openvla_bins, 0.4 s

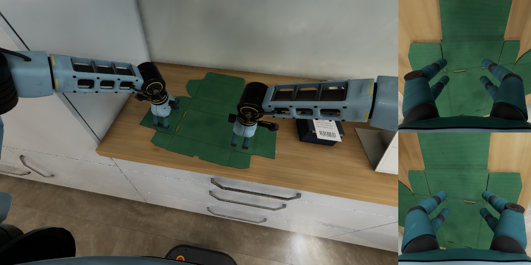R 149 9 632, 8 38 92, -29 89 -35, 61, tips 19 -39 131, 19 38 131, -19 38 131, -19 -38 131. L -114 -57 681, 8 38 92, 28 -89 35, 61, tips 19 38 131, 19 -38 131, -19 -38 131, -19 39 131. Base. Head 10 53. Camera 565, 0 -60 -80

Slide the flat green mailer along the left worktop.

129 141 146 128 128 128 140 128 128 128 128 128 128 128 128 128 128 128 128 129 141 146 128 128 128 139 128 128 128 128 128 128 128 128 128 128 128 128 128 128 128 128 128
